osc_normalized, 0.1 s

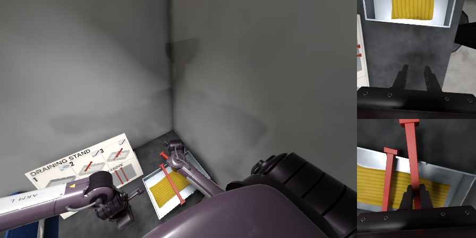R 401 -184 935, 1 1 -100, 37 -93 0, 14. L 298 106 981, 0 0 -100, -100 -6 0, 34. Base. Camera 126 -40 1643, 61 -35 -71, -50 -87 0

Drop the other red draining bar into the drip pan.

[-0.086, -0.013, -0.005, 0.002, -0.003, -0.112, 1.00, 0.000, 0.000, 0.000, 0.000, 0.000, 0.000, 0.39, 0.000, 0.000, 0.000]
